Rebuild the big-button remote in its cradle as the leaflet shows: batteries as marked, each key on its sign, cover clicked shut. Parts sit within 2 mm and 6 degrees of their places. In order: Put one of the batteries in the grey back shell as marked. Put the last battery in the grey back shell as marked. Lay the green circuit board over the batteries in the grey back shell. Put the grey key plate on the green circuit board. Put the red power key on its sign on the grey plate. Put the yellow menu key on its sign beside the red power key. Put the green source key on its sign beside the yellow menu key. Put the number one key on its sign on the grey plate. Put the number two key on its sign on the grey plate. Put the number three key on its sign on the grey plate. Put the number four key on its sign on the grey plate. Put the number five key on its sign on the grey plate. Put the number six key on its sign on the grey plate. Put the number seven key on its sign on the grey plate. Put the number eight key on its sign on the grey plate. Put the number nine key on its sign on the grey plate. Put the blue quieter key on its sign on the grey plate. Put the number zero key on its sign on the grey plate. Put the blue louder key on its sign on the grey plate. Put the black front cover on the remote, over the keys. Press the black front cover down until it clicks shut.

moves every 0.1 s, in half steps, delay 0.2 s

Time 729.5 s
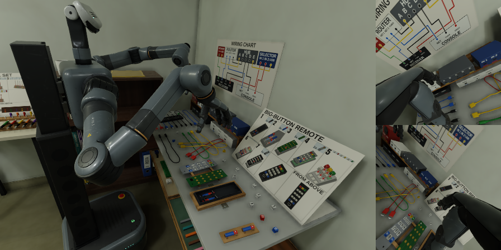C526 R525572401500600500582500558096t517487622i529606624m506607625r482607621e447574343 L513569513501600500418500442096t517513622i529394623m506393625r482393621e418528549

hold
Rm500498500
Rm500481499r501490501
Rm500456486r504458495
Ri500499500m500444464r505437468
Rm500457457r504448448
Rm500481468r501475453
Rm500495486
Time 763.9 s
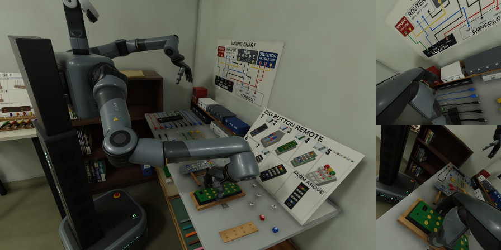C526 R530628375500600501462499592050t517514623i527581625m506580625r487540567e457569356 L497560538501600500431500427096t517513622i529394623m506393625r482393621e396518554

Rt500504500r500500498
Rm500498500r500500497
Ri500499500
R498500501500502500500r500500498
R498500501500504500500m500498499r500501498
R497500500t500503500
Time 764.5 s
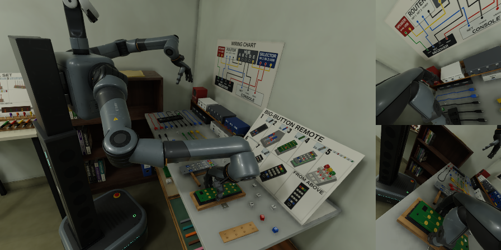C526 R530628376500600501462499592049t517514624i527580625m506579625r487540564e457570356 L497560538501600500431500427096t517513622i529394623m506393625r482393621e396518554

Rt500501500i500499500m500499500r500500501
Rt500499500i500501500m500501500
Rt500498500i500502500m500502500
Rt500498500i500503500m500502500
Rt500497500i500504500m500504500
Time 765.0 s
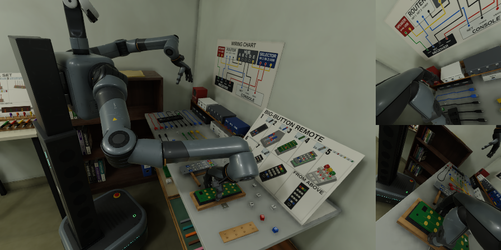C526 R530628375500600501463499593051t517513624i527580625m506580625r487541564e456570356 L497560538501600500431500427096t517513622i529394623m506393625r482393621e396518554

Rm500504500r500500501
Rr500500502
Rm500501500
Rr500500502
hold
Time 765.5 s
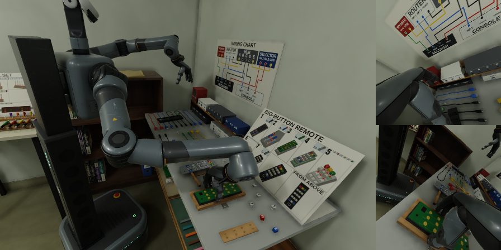C526 R530628375500600501463499593058t517510624i527584625m506584625r487540566e456570356 L497560538501600500431500427096t517513622i529394623m506393625r482393621e396518554

hold
R500494500
R500488500
R500482500
R498474504t500499500m500501500
R495464517
R492458532
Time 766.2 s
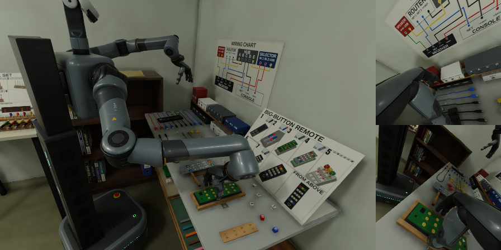C526 R530625376500600501463499593058t517510624i527584625m506584625r487540567e456569355 L497560538501600500431500427096t517513622i529394623m506393625r482393621e396518554

R485472558500498500500e489496493
R478490584500496500500e489502496
R474498593
R474498593500498500500
R476500594503496500500
